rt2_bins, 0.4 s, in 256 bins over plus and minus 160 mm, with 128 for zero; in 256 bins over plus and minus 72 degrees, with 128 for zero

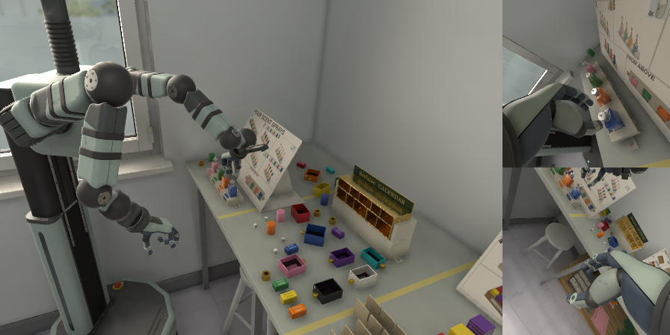R 383 -240 100, 0 -1 -100, 74 68 -1, 48, tips 13 9 105, 20 69 105, 6 70 105, -8 33 55. L 501 170 119, -1 1 -100, 71 -71 -1, 29, tips 13 -18 105, 20 -60 105, 5 -60 105, -9 -34 55. Base. Camera 710 -904 708, -11 88 -46, 99 14 2

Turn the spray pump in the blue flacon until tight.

0 128 128 128 128 128 128 102 128 128 128 128 128 128 128 128 128 128 128 128 128 129 128 128 128 128 162 128 128 128 128 128 128 128 128 128 128 128 128 128 128 128
